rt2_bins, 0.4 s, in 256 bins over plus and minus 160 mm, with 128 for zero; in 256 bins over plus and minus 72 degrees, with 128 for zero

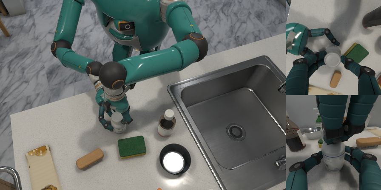R 602 224 38, 63 74 -25, 76 -65 0, 44, tips 0 -30 145, 12 31 146, -12 31 146. L 602 228 101, 0 0 -100, 34 94 0, 34, tips 0 25 145, 12 -25 146, -12 -27 146. Camera 905 431 809, -50 -19 -84, -40 92 3

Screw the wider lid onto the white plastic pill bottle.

0 128 128 128 128 128 128 195 128 128 128 128 128 128 128 128 128 130 128 128 128 127 44 216 128 128 128 128 128 128 128 128 128
